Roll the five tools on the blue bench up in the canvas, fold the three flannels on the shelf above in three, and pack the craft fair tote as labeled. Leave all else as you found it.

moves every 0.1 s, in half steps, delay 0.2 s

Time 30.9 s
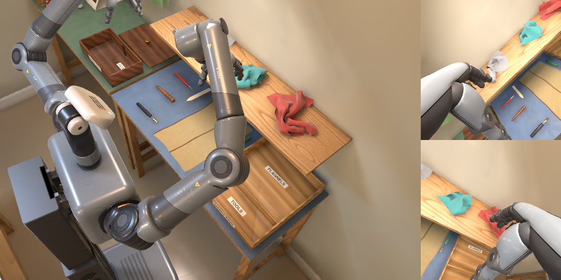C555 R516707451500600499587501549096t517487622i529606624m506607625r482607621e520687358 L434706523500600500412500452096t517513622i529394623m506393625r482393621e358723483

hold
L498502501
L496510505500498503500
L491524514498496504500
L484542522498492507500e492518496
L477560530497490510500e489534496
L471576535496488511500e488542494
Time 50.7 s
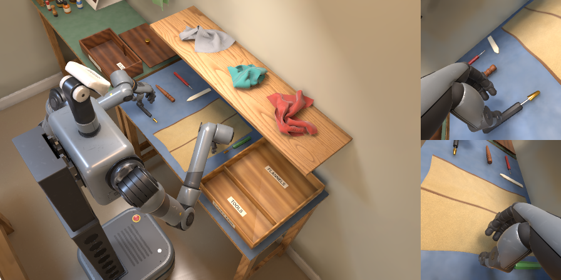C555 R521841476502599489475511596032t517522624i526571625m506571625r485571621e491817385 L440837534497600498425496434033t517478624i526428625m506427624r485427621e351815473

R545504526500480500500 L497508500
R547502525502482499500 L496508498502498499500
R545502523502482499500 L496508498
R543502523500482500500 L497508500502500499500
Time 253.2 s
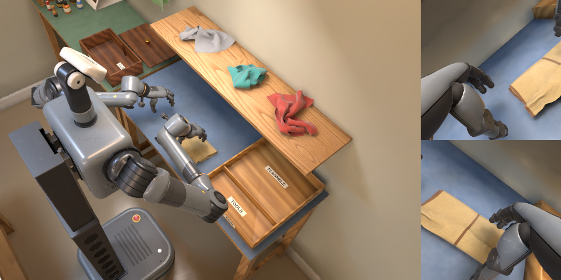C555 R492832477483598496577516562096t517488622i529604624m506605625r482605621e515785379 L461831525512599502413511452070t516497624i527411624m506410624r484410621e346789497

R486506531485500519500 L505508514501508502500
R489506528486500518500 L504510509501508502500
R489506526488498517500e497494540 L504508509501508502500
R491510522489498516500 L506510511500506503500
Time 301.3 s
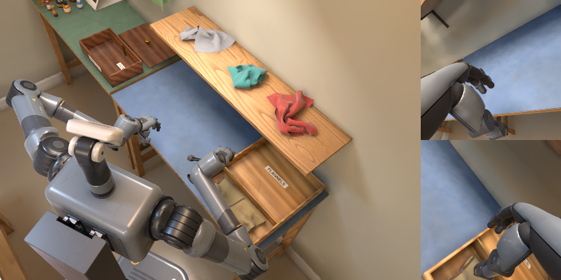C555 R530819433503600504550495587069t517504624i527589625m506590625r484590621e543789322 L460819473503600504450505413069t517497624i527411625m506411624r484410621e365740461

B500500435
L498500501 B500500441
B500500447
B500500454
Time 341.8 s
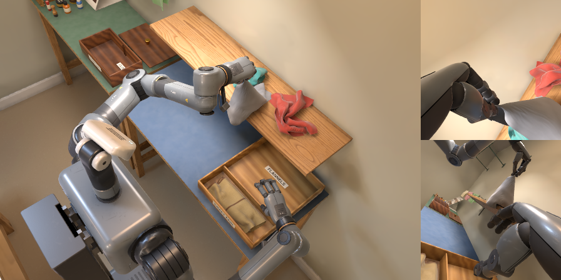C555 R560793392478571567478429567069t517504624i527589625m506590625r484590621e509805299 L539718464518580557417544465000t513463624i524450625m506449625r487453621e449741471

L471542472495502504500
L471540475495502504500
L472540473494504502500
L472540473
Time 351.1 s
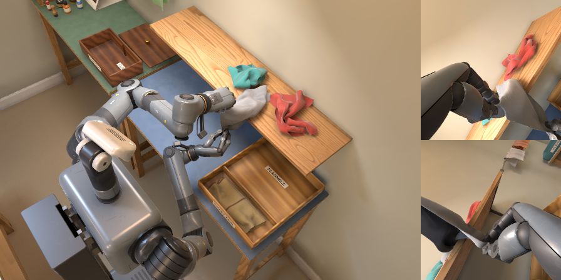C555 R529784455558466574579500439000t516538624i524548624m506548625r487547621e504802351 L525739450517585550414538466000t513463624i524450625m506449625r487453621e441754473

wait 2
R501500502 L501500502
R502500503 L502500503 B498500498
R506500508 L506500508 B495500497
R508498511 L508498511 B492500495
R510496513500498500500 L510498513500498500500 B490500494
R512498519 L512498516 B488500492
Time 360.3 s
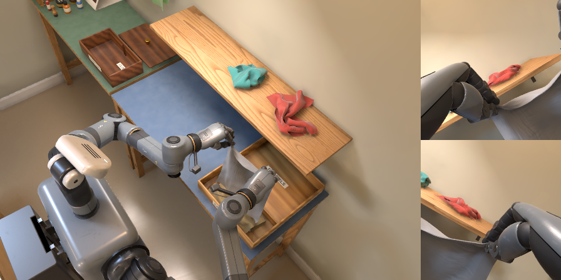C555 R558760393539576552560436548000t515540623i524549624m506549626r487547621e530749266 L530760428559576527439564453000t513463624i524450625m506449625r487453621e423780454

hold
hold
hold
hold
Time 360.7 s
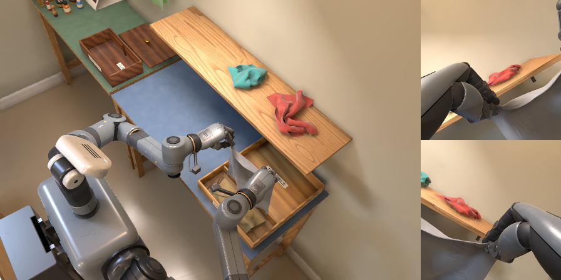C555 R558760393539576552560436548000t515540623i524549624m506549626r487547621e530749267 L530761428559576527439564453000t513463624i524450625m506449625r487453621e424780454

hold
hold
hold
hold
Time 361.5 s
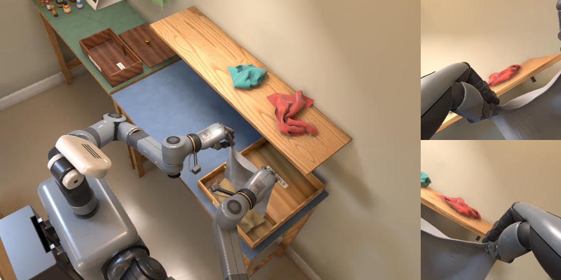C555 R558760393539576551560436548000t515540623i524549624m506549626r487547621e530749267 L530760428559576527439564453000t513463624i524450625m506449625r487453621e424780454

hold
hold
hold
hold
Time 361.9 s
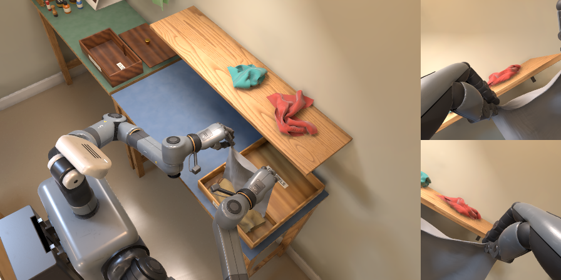C555 R558760393539576551560436548000t515540623i524549624m506549626r487547621e530749267 L530760428559576527439564453000t513463624i524450625m506449625r487453621e424780454

hold
hold
hold
hold
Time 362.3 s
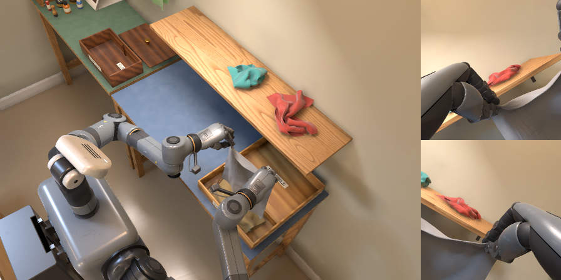C555 R558760393539576551560436548000t515540623i524549624m506549626r487547621e530749267 L530760428559576527439564453000t513463624i524450625m506449625r487453621e424780454

L500500500
hold
hold
hold
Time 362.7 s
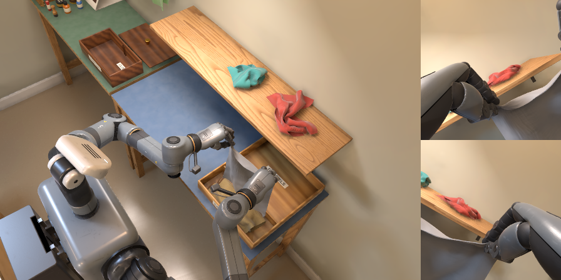C555 R558760393539576551560436548000t515540623i524549624m506549626r487547621e530749267 L530761428559576527439564453000t513463624i524450625m506449625r487453621e424780454

hold
hold
hold
hold
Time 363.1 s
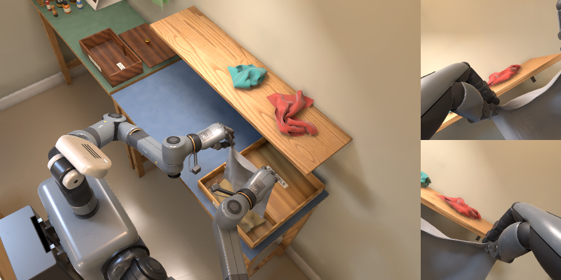C555 R558760393539576551560436548000t515540623i524549624m506549626r487547621e530749267 L530761428559576527439564453000t513463624i524450625m506449625r487453621e424780454

hold
hold
hold
hold
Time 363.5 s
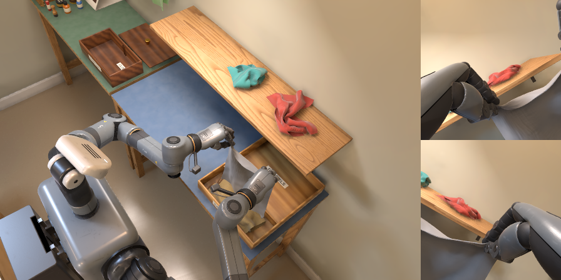C555 R558760393539576551560436548000t515540623i524549624m506549626r487547621e530749267 L530761428559576527439564453000t513463624i524450625m506449625r487453621e424780454

hold
hold
hold
hold
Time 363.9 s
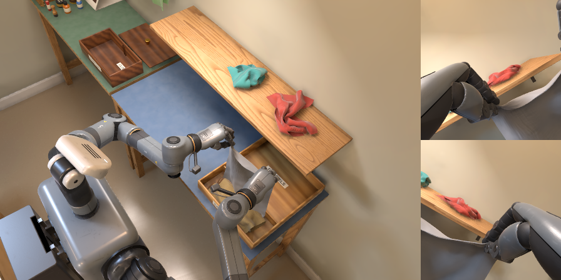C555 R558760393539576551560436548000t515540623i524549624m506549626r487547621e530749267 L530761428559576527439564453000t513463624i524450625m506449625r487453621e424780454

hold
hold
hold
hold
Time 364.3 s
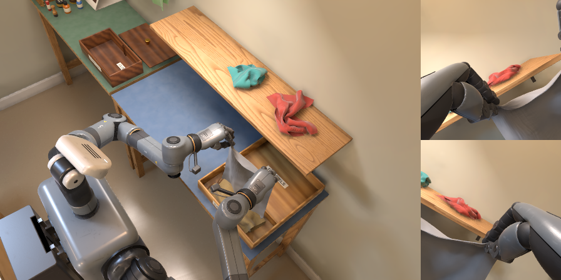C555 R558760393539576551560436548000t515540623i524549624m506549626r487547621e530749267 L530761428559576527439564453000t513463624i524450625m506449625r487453621e424780454

R504504505502500496500 L504504505502500496500
R509510508507502492500 L509510508504500492500e486498505
R512518513510502487500 L512518513509500488500
R516522515514502485500 L515522516514500485500
R519526518514500482500 L519526518514498482500
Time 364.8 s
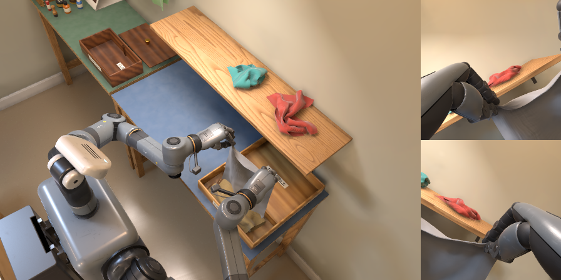C555 R559761394542574553559434546000t515540623i524549624m506549626r487547621e530752267 L531761429561574528441566454000t513463624i524450625m506449625r487453621e422780455

R520528520515500481500 L520526520514498479500
R522528519515502481500 L519526518515500481500
R520526517515502481500e489548518 L520526520515500481500
R519524518514500482500 L520526520514500482500
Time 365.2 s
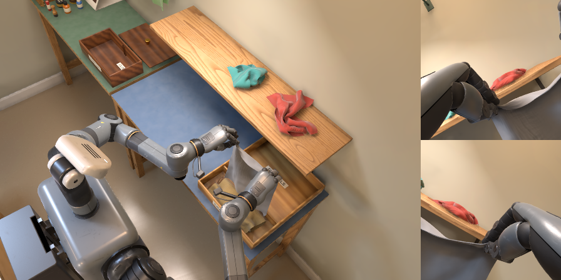C555 R563766398551562559550422539000t515540623i524549624m506549626r487547621e528763270 L535766433570562536451578460000t513463624i524450625m506449625r487453621e418782454

R519526518514500482500 L519526518514500482500
R519528515515502481500 L518528517513500480500
R518530514514500482500 L516530515513500480500e503504498
R516532515515500484500 L515532514514500482500e508502497
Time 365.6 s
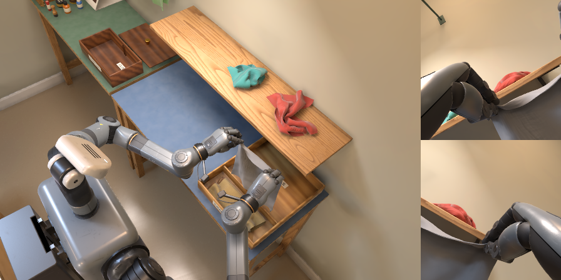C555 R568772403560546565537411528000t515540623i524548624m506548625r487547621e525776276 L540772438578546543464589471000t513463624i524450625m506449625r487453621e416785452

R515532514515500484500 L515534514513500480500e511504494
R515534514517500482500 L517536512511500482500e517506492
R515536514517500482500 L517536512513500480500e521504491
R515536514515500484500 L517534512513500480500e526502491
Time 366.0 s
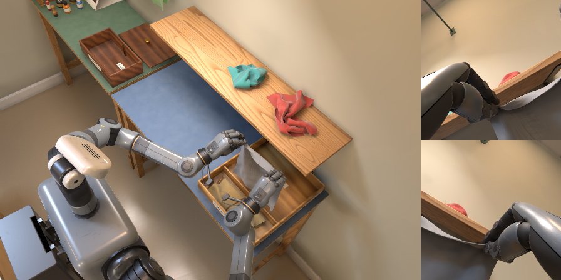C555 R572778406566530569525405518000t515540623i524548624m506548625r487547621e524781282 L544778441583530547477595480000t513463624i524450625m506449625r487453621e418786451

R515532514514500485500 L517534512510500483500
R518524514512500489500 L519526515508500487500
R520516517508500491500 L522518516507500490500
R526510521 L526510521
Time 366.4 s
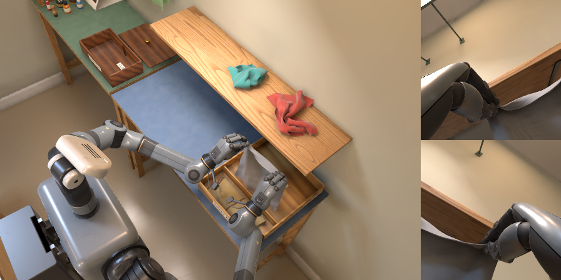C555 R576785409568514572514401507000t515539623i524548624m506548625r487547621e525783289 L548785444586514549490599488000t513463624i524451625m506449625r487453621e424786449

R530506523502500499500 L528504524502500499500
R530502523502500499500 L530500523
R527500522 L530500523500500500500
R530500523 L531502524
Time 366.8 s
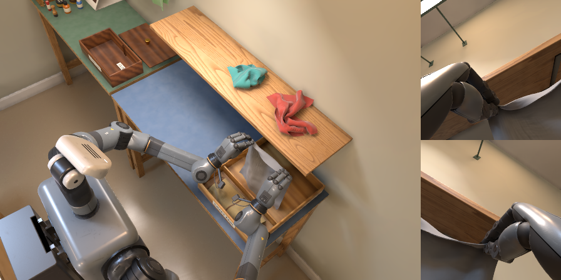C555 R582787413569510572511401503000t515539623i524548624m506548625r487547621e527783297 L554787449586510549494599491000t513463624i524451625m506449625r487453621e430785448

R531502524500500500500 L531502524502500499500
R529502521 L526500521
R520500517 L520500517
R513500510 L513500510
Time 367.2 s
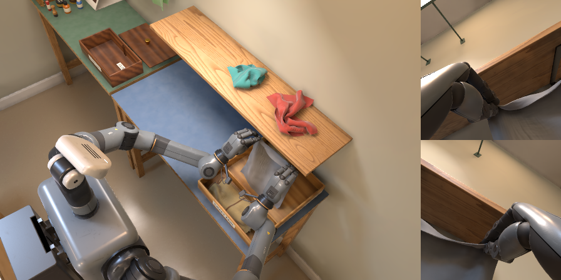C555 R588787419569509572510401503000t515539623i524548624m506548625r487547621e529782304 L560787454586509549495600491000t513463624i524451625m506449625r487453621e436783446

R505498504 L505500504
hold
R500498500 L500500500
hold
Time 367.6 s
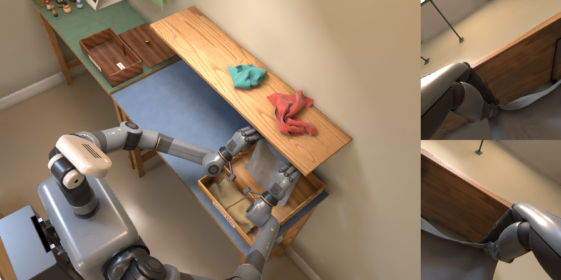C555 R591787421569509572510401503000t515539623i524548624m506548625r487547621e529781306 L563787456586509549495600491000t513463624i524451625m506449625r487453621e437783446

hold
hold
hold
hold
R499500498 L499498498
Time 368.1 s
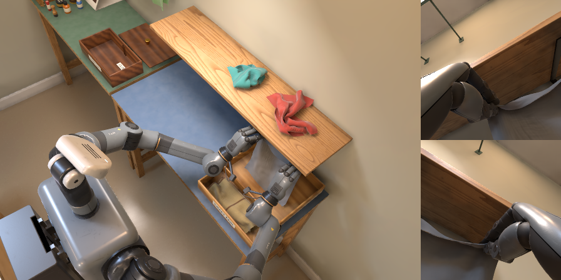C555 R591787421569509572510401503000t515539623i524548624m506548625r487547621e529781306 L563787456586509549495599491000t513463624i524451625m506449625r487453621e437783446

R496500498 L496500498 B501500500
R494500495 L493500498 B503500500
R492500493 L491500494 B506500500
R490500493 L490500493 B508500500
R488502491 L488502491 B509500500
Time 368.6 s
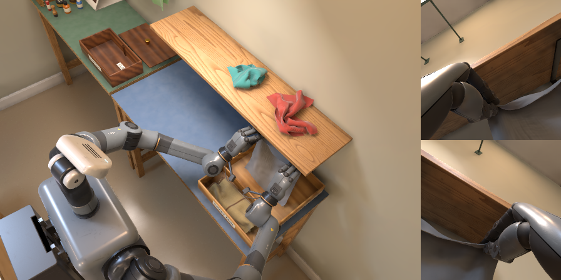C555 R590787420569509572510401503000t515539623i524548624m506548625r487547621e530782306 L562787456587509549495599491000t513463624i524451625m506449625r487453621e437783447

R484500489 L484500489 B510500500
R479500486502500499500 L479498486 B511500500
R478500484 L476498485 B513500501
R476500485 L475500487 B514500501
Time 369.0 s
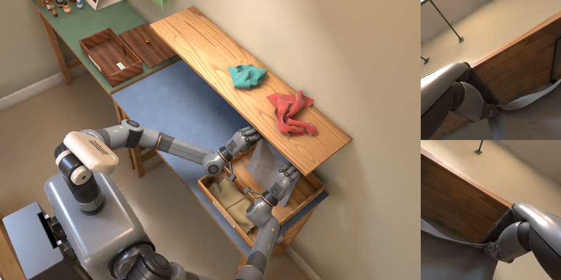C555 R591787420569509572510401503000t515539623i524548624m506548625r487547621e532783305 L563787456586509549495599491000t513463624i524451625m506449625r487453621e438784450

R476500485 L476502485 B515500501
R475500484 L477502483 B516500500
R475500481 L474500479 B517500500
R475500481 L475498481 B516500500
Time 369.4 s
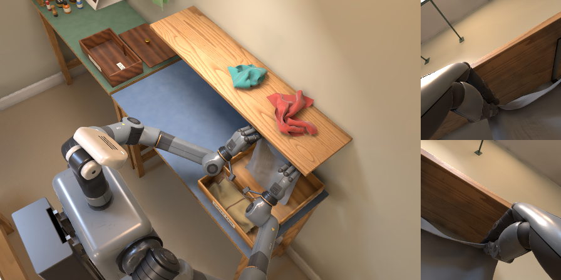C555 R590787421569509572510401503000t515539623i524548624m506548625r487547621e536784304 L562788456586509550495599491000t513463624i524451625m506449625r487453621e438786455

R474500479 L474498482499500498500 B516500501
R471498482 L472498483 B516500501
R474498485 L472500483 B516500501
R477500483 L477502483e485500506 B515500500
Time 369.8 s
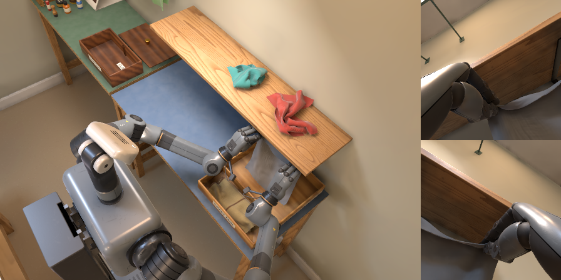C555 R590787421569509572510401503000t515539623i524548624m506548625r487547621e539784303 L563787456586509550495599491000t513463624i524451625m506449625r487453621e439787458

R477500483 L478500481 B514500500
R478500484 L480498483 B514500500
R482498486 L479500486 B513500500
R483500488 L482500489 B511500500
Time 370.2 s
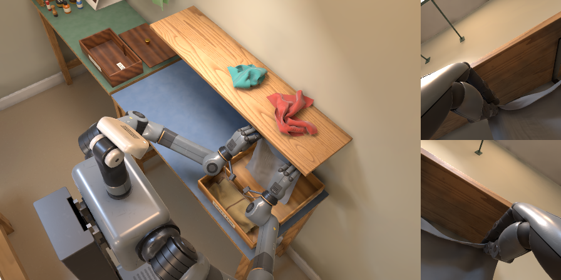C555 R590787421569509572510401503000t515539623i524548624m506548625r487547621e543785302 L563787456586509550495599491000t513463624i524451625m506449625r487453621e440787463

R486500491 L484498489 B509500500
R486500491 L486498491 B507500500
R488500491 L490500493 B506500500
L494500495 B504500500
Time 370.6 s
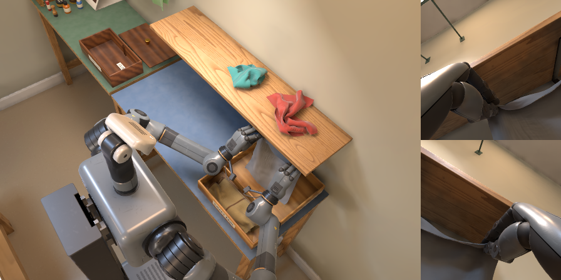C555 R591787422568509572510401503000t515539623i524548624m506548625r487547621e546785302 L563787457586509550495599491000t513463624i524451625m506449625r487453621e442788466

R496498498 B502500500
hold
L497498500
hold
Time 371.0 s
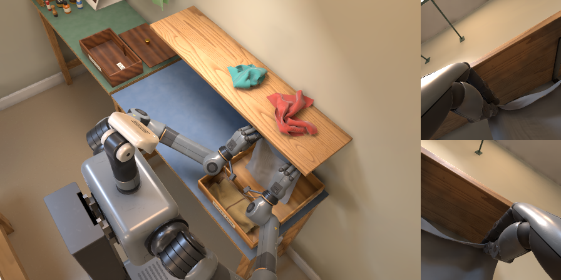C555 R591787422568509572510401503000t515539623i524548624m506548625r487547621e547785301 L563787457586509550495599491000t513463624i524451625m506449625r487453621e442788467

hold
hold
hold
hold
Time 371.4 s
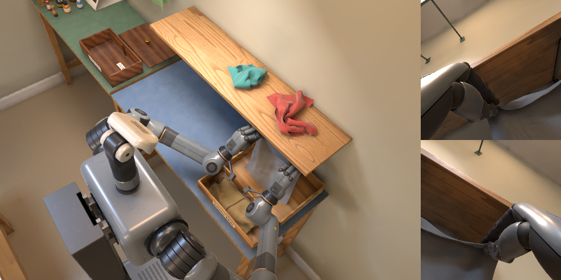C555 R591787421568509572510401503000t515539623i524548624m506548625r487547621e547785301 L563787457586509550495599491000t513463624i524451625m506449625r487453621e442788467

hold
hold
R505500504 L506500505
R514500509 L514500509
R522500516 L524500515
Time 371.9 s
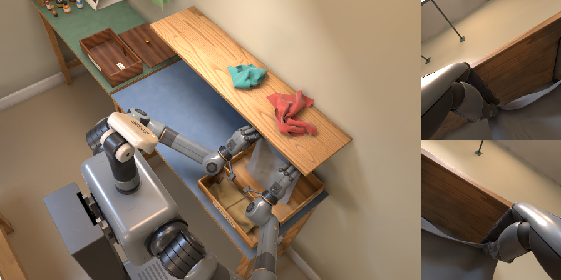C555 R591787421568509572510401503000t515539623i524548624m506548625r487547621e547785302 L563787457586509550495599491000t513463624i524451625m506449625r487453621e442788467

R527500519 L529500518
R530500520 L531500521
R531500521 L531500521
R534500522 L531502521
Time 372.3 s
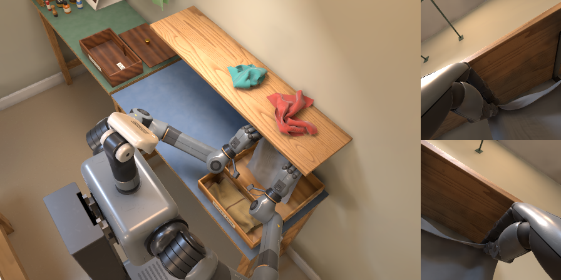C555 R595787424568509572510401503000t515539623i524548624m506548625r487547621e548785305 L567787460586509550495599491000t513463624i524451625m506449625r487453621e445788466

R534502522498500501500 L534502522500500503500
R531506521495500504500 L533508523496500505500
R529512521493500508500 L529512521496500508500
R526516521492500509500 L525516519493500510500
